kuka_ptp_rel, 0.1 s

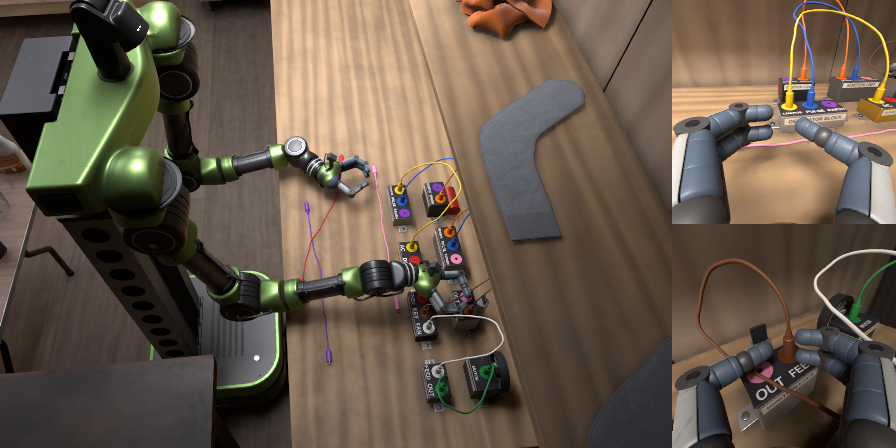R joints 2 11 95 15 -25 78, 751 -304 91, 80 -58 -14, -57 -82 6, 21, tips 0 -20 130, 12 19 131, -12 19 131. L joints 5 -16 115 80 -58 11, 565 131 66, 98 -20 -2, -20 -98 -6, 21, tips 0 20 130, 12 -19 131, -12 -18 131. Torso joints 529. Base. Camera 374 -858 1284, 5 57 -82, 100 -10 0

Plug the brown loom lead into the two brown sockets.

R: PTP_REL {A1 -1.82, A2 -1.53, A3 2.57, A4 -3.97, A5 -1.29, A6 3.79}
R: GRIP(20.9)
L: GRIP(21.0)
